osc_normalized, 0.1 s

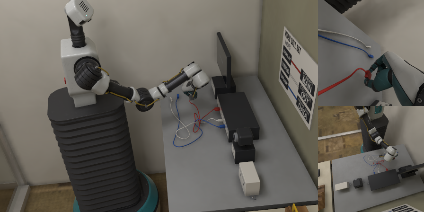R 555 -5 61, 34 33 -88, -70 71 0, 8, tips 16 29 125, 16 62 126, 7 44 67, -10 42 60, -22 40 54. Base. Camera 99 -1639 1192, 13 81 -57, 97 -22 -10

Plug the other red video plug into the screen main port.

[0.002, -0.010, 0.000, 0.000, 0.000, 0.000, 1.00, 0.000, 0.000, 0.000, 0.000, 0.000, 0.000, 0.000, 0.000, 0.000, 0.000, 0.000, 0.000, 0.000, 0.000, 0.000, 0.000, 0.004, 0.003]
